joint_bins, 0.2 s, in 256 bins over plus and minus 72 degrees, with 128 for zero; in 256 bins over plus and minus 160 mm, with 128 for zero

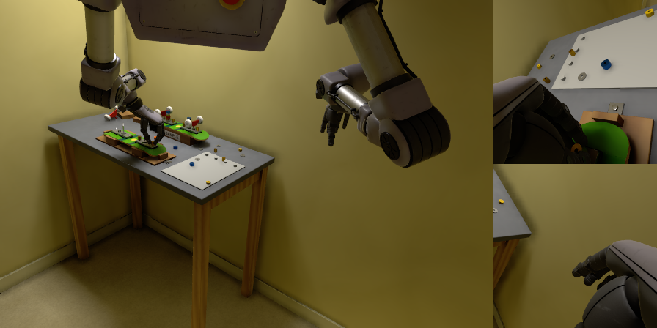R joints -36 30 139 9 -65 24, 306 -329 1006, 0 0 -100, 100 0 0, 96, tips 15 -12 123, 26 105 124, 5 106 125, -16 106 122, -40 102 103. L joints 17 15 70 51 -82 -83, 483 296 846, 1 1 -100, -27 96 1, 5, tips 16 -37 124, 21 -57 125, 5 -58 125, -11 -40 61, -27 -37 56. Torso joints 764. Base. Camera -693 -130 1348, 90 4 -43, 9 -99 8

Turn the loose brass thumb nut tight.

128 128 128 128 128 128 255 128 128 128 128 128 128 128 128 128 128 128 128 128 128 128 141 125 108 121 114 98 0 128 128 128 128 128 128 128 128 128 128 128 127 128 128 127 128 128 128 128
